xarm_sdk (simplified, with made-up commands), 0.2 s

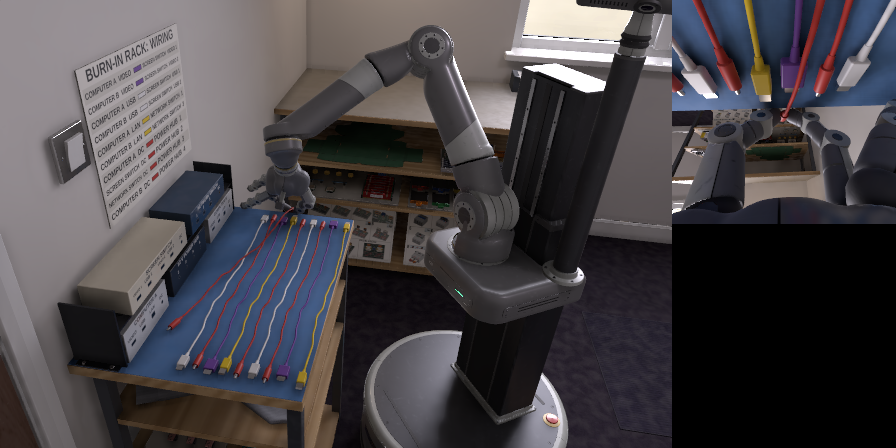R 408 -376 11, -20 -38 -90, 82 -57 6, 4, tips 0 -15 175, 30 127 155, 0 12 177, -30 126 155. Base. Camera 811 856 756, -34 -78 -52, -92 38 3
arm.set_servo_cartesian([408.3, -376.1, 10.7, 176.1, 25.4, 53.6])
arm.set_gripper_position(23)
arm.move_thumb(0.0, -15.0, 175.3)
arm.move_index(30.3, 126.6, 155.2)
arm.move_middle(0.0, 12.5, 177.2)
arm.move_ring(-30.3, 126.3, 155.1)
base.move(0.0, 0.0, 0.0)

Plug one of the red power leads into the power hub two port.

arm.set_servo_cartesian([411.6, -372.3, 44.5, 176.2, 25.5, 53.9])
arm.set_gripper_position(0)
arm.move_thumb(0.0, 19.5, 154.3)
arm.move_index(30.3, 128.3, 153.4)
arm.move_middle(0.0, -37.6, 140.5)
arm.move_ring(-30.3, 126.5, 154.9)
base.move(0.3, 0.0, 0.0)
